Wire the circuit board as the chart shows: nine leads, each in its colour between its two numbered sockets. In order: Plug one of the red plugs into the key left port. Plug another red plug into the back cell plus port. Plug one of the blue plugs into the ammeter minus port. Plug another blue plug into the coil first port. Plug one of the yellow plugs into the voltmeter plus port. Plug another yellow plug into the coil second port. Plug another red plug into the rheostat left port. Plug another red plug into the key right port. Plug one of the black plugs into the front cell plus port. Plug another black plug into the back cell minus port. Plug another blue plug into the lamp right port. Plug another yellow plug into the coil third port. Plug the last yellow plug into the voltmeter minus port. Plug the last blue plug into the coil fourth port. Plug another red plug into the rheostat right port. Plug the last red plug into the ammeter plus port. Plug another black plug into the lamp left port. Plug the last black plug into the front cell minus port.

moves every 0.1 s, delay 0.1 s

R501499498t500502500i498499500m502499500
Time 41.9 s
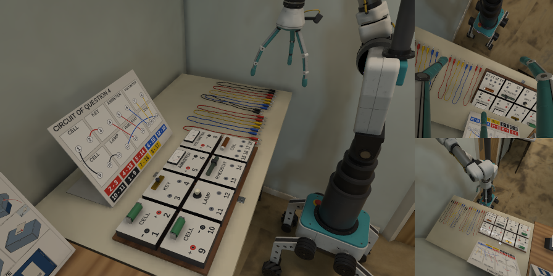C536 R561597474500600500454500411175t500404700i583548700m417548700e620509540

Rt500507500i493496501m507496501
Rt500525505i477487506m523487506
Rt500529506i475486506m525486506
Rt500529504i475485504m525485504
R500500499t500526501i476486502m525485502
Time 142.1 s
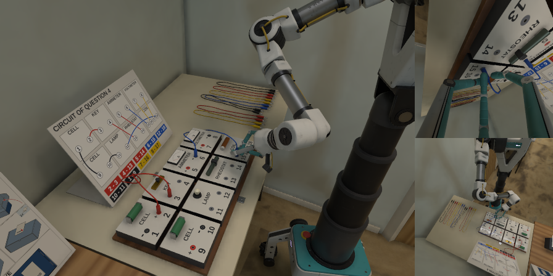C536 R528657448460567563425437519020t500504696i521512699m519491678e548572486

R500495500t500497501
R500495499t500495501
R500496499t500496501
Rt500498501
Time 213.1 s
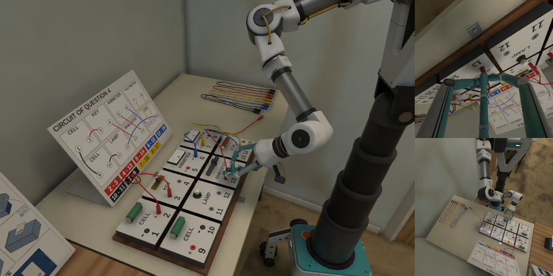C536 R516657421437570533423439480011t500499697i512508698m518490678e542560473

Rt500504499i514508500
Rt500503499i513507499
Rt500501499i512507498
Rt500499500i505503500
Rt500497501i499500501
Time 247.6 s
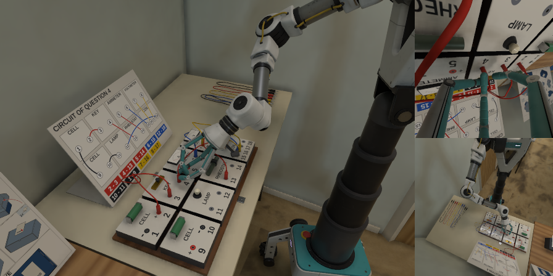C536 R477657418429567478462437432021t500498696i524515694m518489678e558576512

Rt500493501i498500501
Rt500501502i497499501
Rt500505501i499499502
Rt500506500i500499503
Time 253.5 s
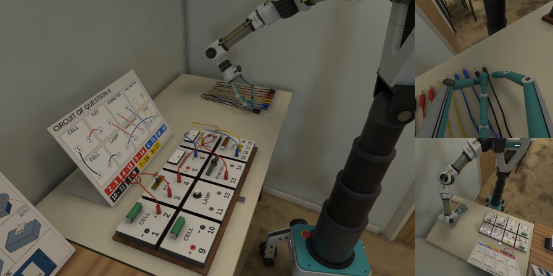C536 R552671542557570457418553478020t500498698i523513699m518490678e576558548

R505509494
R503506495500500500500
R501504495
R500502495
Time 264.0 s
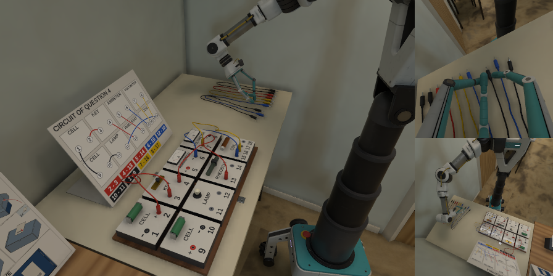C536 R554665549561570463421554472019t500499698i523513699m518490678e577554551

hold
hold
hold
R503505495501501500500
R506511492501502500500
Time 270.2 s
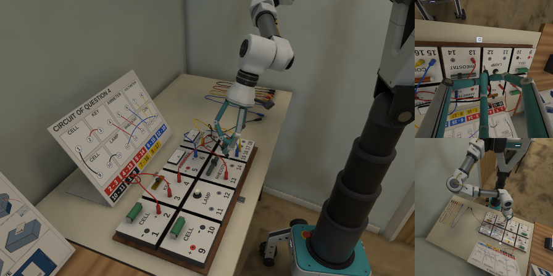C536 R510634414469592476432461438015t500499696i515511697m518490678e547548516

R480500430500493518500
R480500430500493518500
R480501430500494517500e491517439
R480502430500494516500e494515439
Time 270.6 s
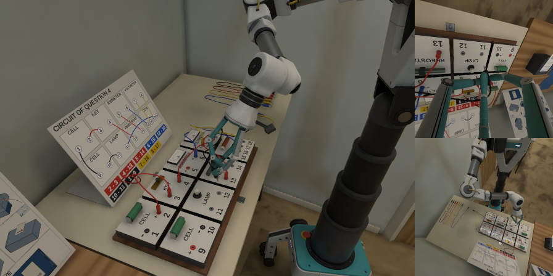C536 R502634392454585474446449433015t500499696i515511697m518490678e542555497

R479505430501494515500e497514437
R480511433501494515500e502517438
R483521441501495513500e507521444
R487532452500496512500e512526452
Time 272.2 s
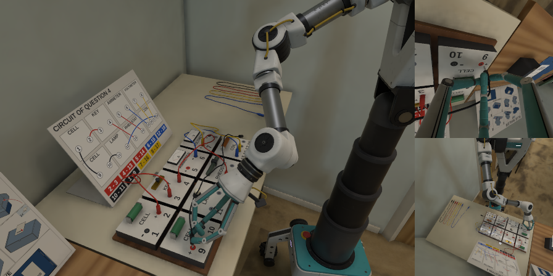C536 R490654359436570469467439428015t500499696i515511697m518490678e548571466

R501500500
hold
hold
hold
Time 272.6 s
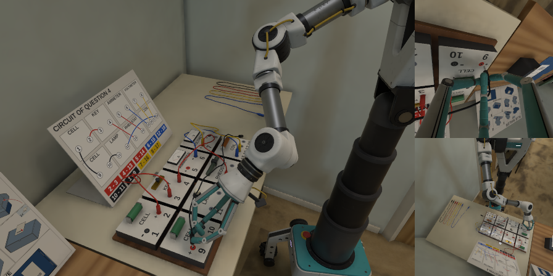C536 R490654360436570469467439428015t500499696i515511697m518490678e548572466

hold
hold
hold
hold
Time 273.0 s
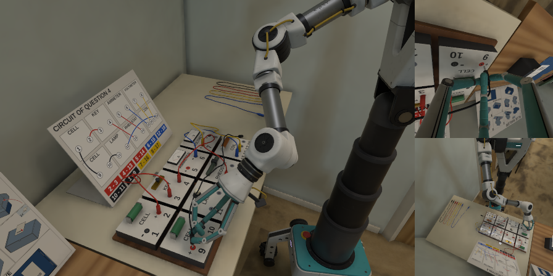C536 R490654360436570469467439428015t500499696i515511697m518490678e548572466

hold
hold
R501499498506499501500e498493489
R502499497511499503500
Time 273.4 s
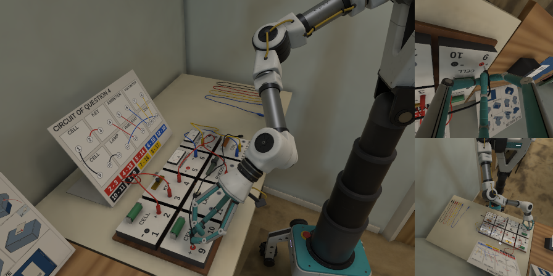C536 R490654360436570469467439428015t500499696i515511697m518490678e548571466

R502499495513499503500
R503500495512500503500e503499478
R502501497508500502500e506507487
R502503498
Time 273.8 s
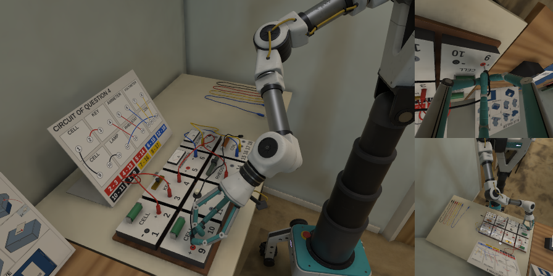C536 R490654359434572478470448420015t500499696i515511697m518490678e548570459

R501504499
R501504499
R501504499
R501504500
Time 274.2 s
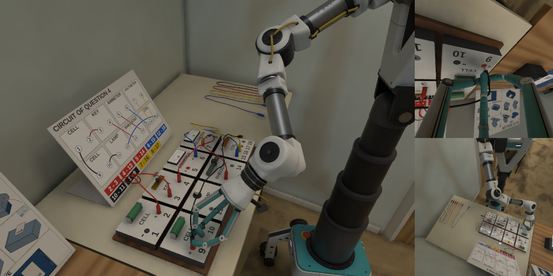C536 R490655359434572480470449419015t500499696i515511697m518490678e550572459

R502506500
R502508501
R502509501
Rt500498503
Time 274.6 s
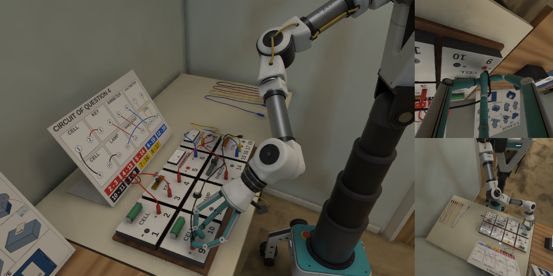C536 R490657359434572479470449419014t500500695i515513697m518490678e550573458

R500505500t500499503
Rt500500503
Rt500502501
Rt500503500
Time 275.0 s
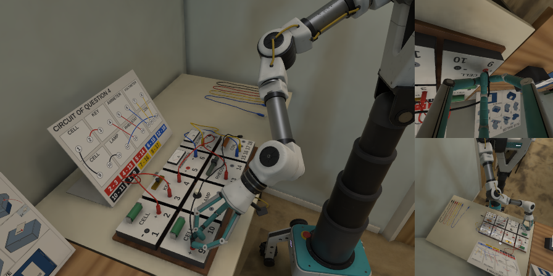C536 R490658359434572479470449419015t500497699i513513697m518490678e551574458

Rt500504497
hold
Rt500501497i509505500
R501501500t500503496
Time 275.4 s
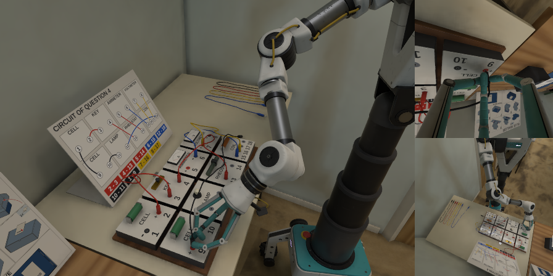C536 R490659359434572479470449419015t500497698i513513696m518490678e551574458

Rt500503497i509504499
Rt500502499i503502500
Rt500501502i498499500
Rt500502503
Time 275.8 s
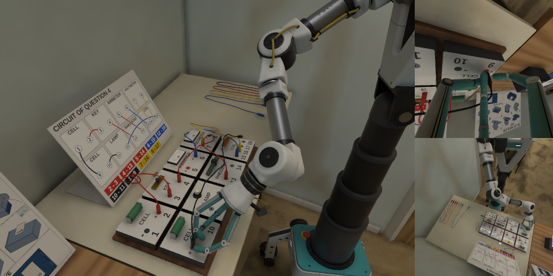C536 R490659360434572479470449419020t500500695i522518696m518490678e551574458

Ri497498500
Rt500500502
Rt500498501
Rt500496500
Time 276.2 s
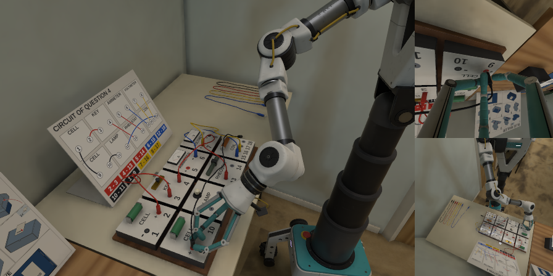C536 R490659360434572479470449419017t500500699i519516696m518490678e551574458

Rt500495498
Rt500498498
Rt500501499i500499501
Rt500503500i501498502
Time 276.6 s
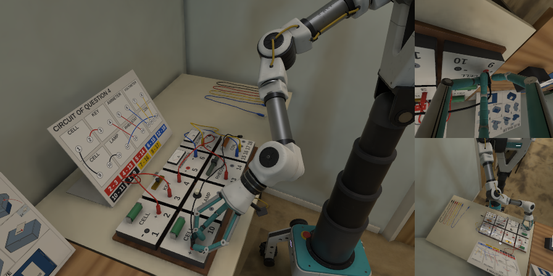C536 R490659360434572479470449419019t500497697i519515697m518490678e551574458

Ri501498502
R500496500498500499500
R499493501496500498500t500501500i501499501
R498489501494500497500
R498488500493500497500t500502500
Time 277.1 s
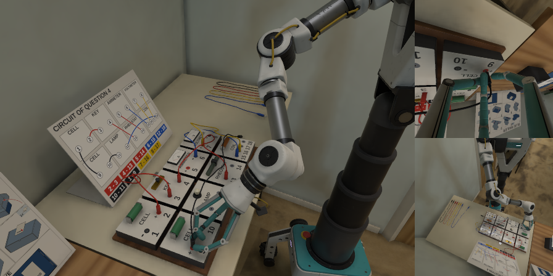C536 R490658359435572478469448420019t500498698i521513699m518490678e550573461

R499489499492500497500t500501500
R500491498492500498500
Rt500499500
R502497499497500499500
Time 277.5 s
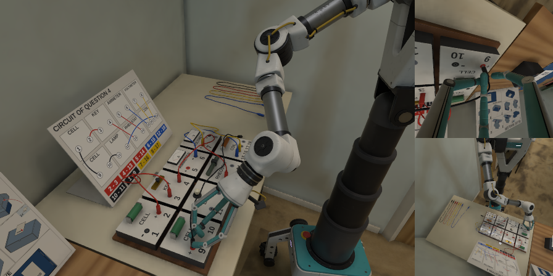C536 R490655359437572472468442425018t500499698i521513699m518490678e549573465

hold
hold
hold
Ri495496501
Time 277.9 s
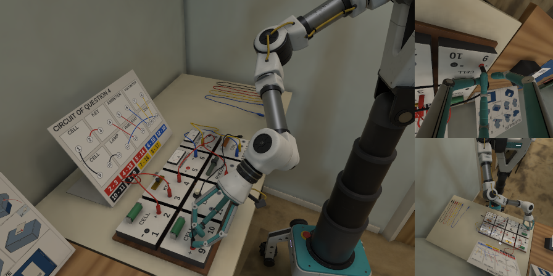C536 R490655359437572470467441426019t500498698i521513699m518490678e549573466

Ri489492497
Ri489493496
Ri488493496
Rt500501499i488494495
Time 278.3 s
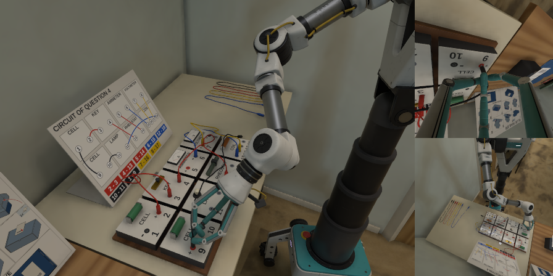C536 R490655359437572470467441426012t500498698i513507697m518490678e549573466

Rt500502499
Rt500504498i489494495
Rt500505499
Rt500506499
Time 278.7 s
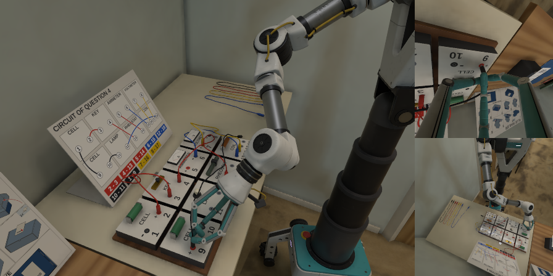C536 R490655359437572471467441426012t500497698i512507697m518490678e549573465

R501499499t500507498
hold
hold
Rt500500499
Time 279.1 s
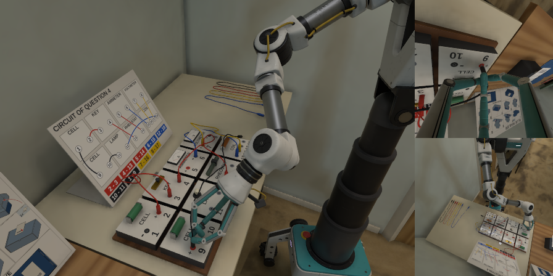C536 R490655359437572471467441426011t500499698i512507697m518490678e549573465

R501500498t500499499
R500502498
R501504498
R501505498t500502500
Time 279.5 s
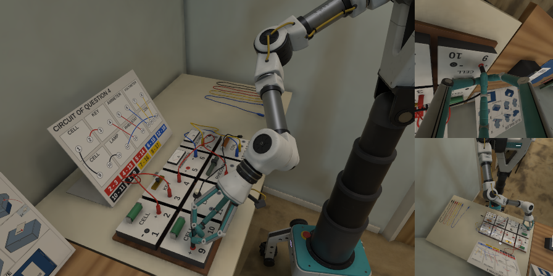C536 R490655359437572470467441426011t500498697i511507696m518490678e550574465

R502507499t500503501
R502508499
R503508499
R503509499
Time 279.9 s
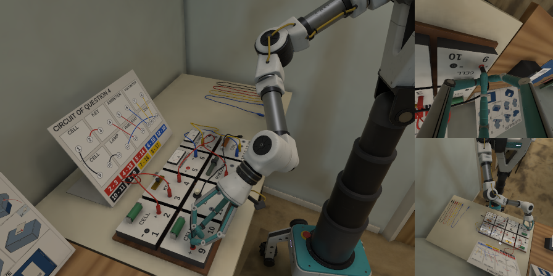C536 R490656359437572470468441426012t500501697i512510697m518490678e550574465

R503510499
R503511499
R503511499t500493501
R503512499t500489502
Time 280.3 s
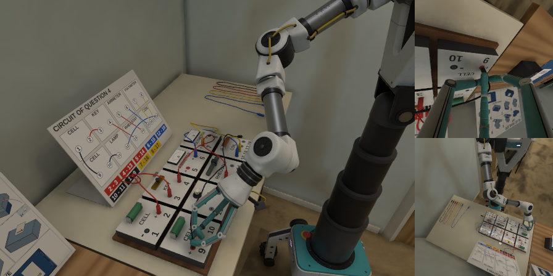C536 R490656359437571470468441426014t500503696i512511697m518491678e551575465

R503513499t500485503
Rt500484505
Rt500482507
R503507499t500485507
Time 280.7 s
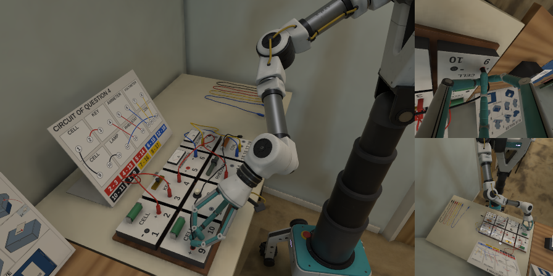C536 R490657359436571470468440426011t500500695i511509696m518490678e551576464

R502504498
R501501498
R501498498e497495500
Re497495500
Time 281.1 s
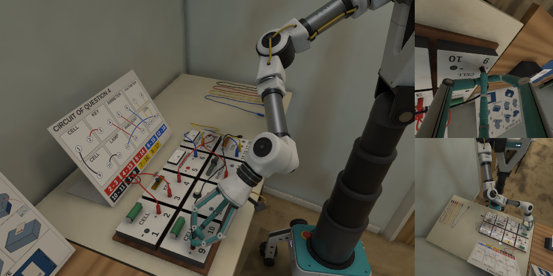C536 R490656358437572470468441426012t500497698i511507696m518490678e551575464

hold
R501502500t500506498
Rt500510496
Rt500512495
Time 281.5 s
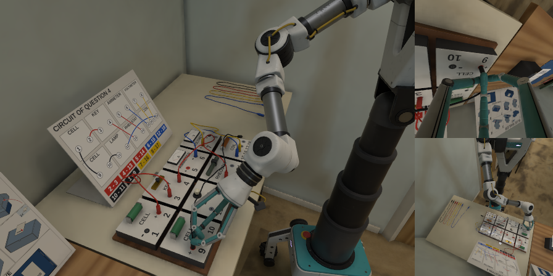C536 R490656358437572470467441426011t500497698i510507696m518490678e550574464

Rt500512495
Rt500512495i513506499
Rt500510496i511504497
Rt500506498i511503497
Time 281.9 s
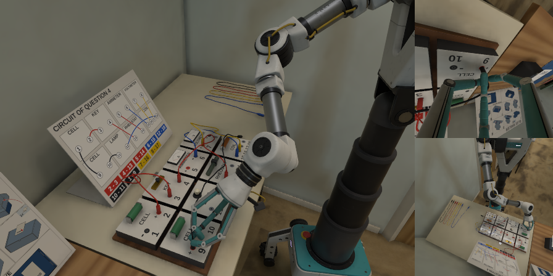C536 R489657359437572471467441426018t500504695i518512695m519491678e550574464

Rt500498501i509504501
Rt500496502i504502505
Rt500496501i500500504
Rt500495502i497499503
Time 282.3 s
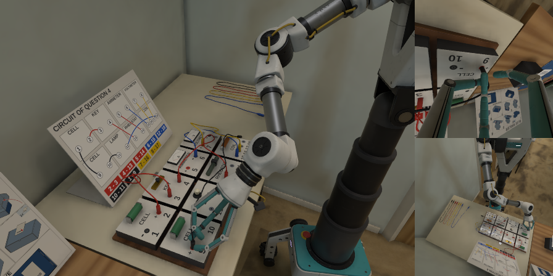C536 R490656358437572470467441426021t500501697i525514698m518490678e550574464

Rt500493502
Rt500493502
hold
Rt500497501
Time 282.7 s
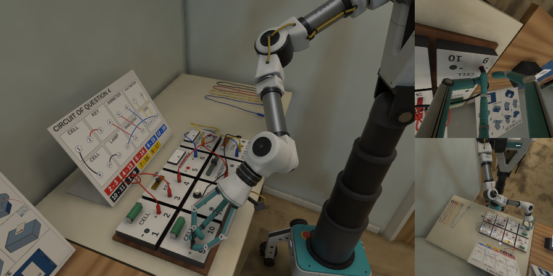C536 R490656358437572470467441426022t500496698i523514699m518490678e550574464

Rt500501500
Rt500504499
Rt500507498
Rt500508498
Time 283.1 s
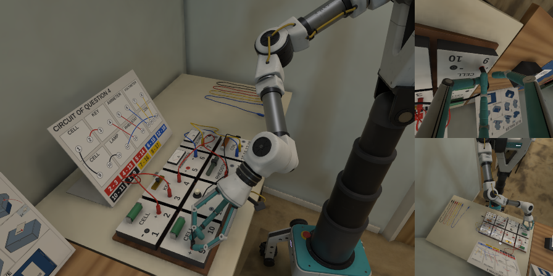C536 R490657359437572470467441426020t500499698i523514699m518490678e550574464

Rt500507498
Rt500504499
Rt500500499
Rt500498500
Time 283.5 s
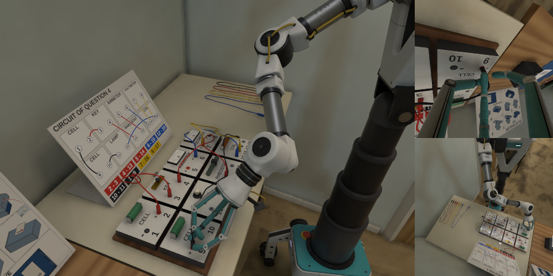C536 R490657359437572471467441426020t500502697i523514699m518490678e550574464

Rt500495500
Rt500494501
Rt500494502
Rt500496502
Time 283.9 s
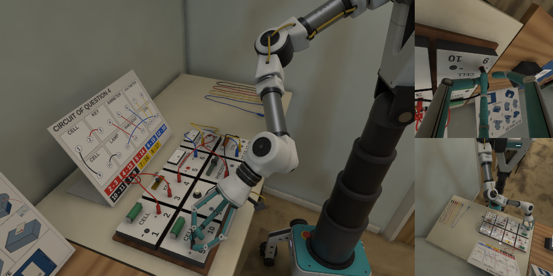C536 R490656358437572470467441426021t500496697i523514699m518490678e550574464

Rt500499502
Rt500502502
Rt500504501
Rt500505499
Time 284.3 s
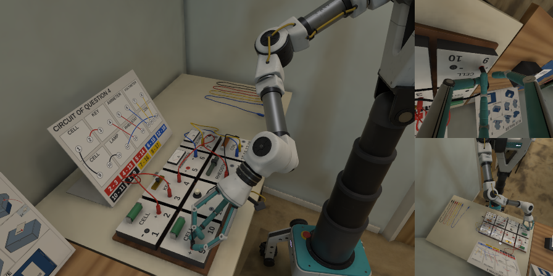C536 R490656359437572470467441426020t500498699i523514699m518490678e550574464

Rt500504497
R502498499t500502496
R508492502t500500496
R513483505t500498497
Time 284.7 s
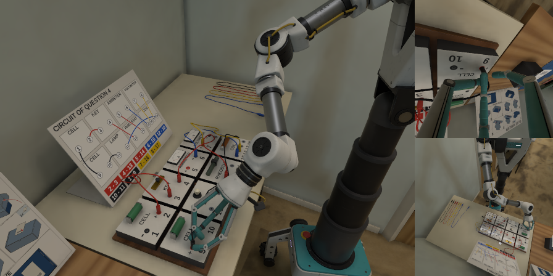C536 R490656359437572470467441426019t500500696i523514699m518490678e550574465

R516469510501499499500t500497500
R515457515502499498500t500498502e484476524
R513450525504497496500t500500503e480466533
R511451537505495494500e479460542
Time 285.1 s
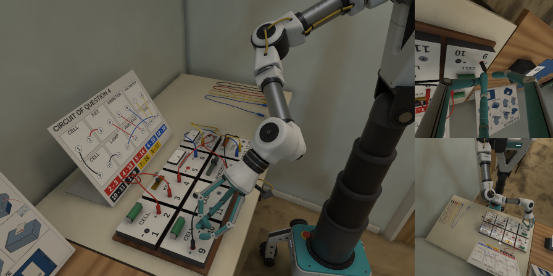C536 R495645363439574471467443425021t500498697i523514699m518490678e546568472

R511460550507494492500e482458552
R512471561508493491500e488462559
R513482567509492490500e493463561
R513489570509491489500e498464561
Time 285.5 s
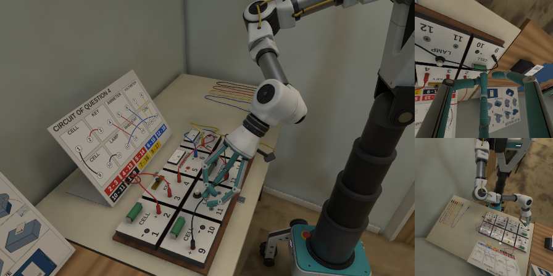C536 R499635381448581472469451418020t500498698i523514699m518490678e541556490

R513493570510491489500e501462559
R514496570510491488500e505463557
R514497569510491488500e507461552
R513498569511490487500
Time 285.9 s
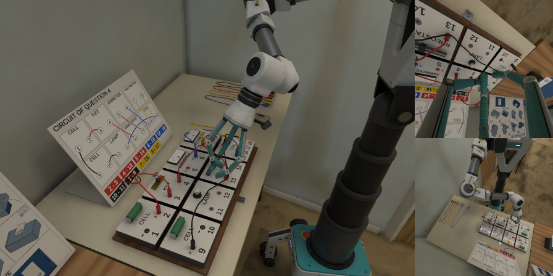C536 R504634404461589476472464411020t500498698i523514699m518490678e543545508

R513497569511490487500
R513497569511490487500
R513498569511490487500
R513498569511490487500
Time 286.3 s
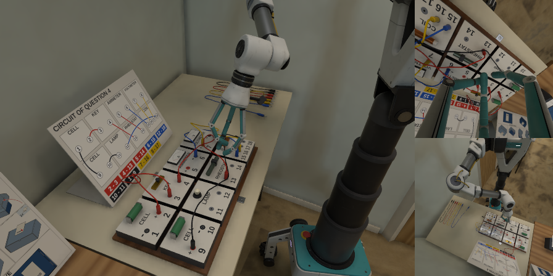C536 R509634427476596483478478405020t500498698i523514699m518490678e547533522

R513498568511490487500e518469534
R513499568510490487500e517471530
R514501569510491488500
R514504568510491489500
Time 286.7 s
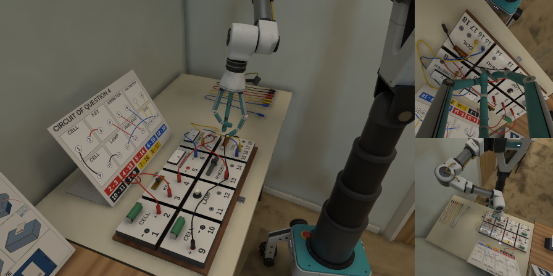C536 R514634449490599491487490401020t500498698i523514699m518490678e553524533

R514508568510492489500
R513515565509492490500e517494521
R511528555508493490500
R508539544507494492500
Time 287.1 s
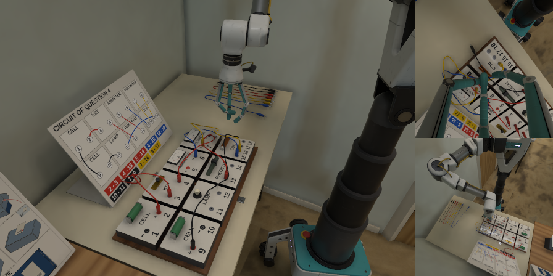C536 R519639471502600500495500400020t500498698i523514699m518490678e559522540

R507547529506495494500
R505547518504497496500e501537499
R504540510503498498500e502536499
R504532506e504530501
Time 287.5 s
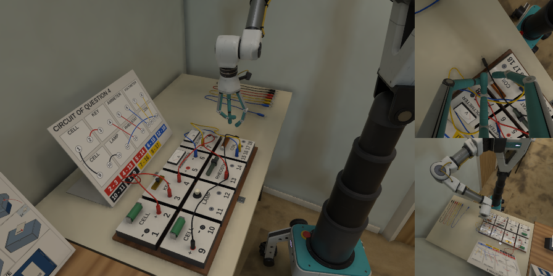C536 R521653479508600505500505400020t500498698i523514699m518490678e559531539

R503519503e503517501
Re502508501
R501502499
hold
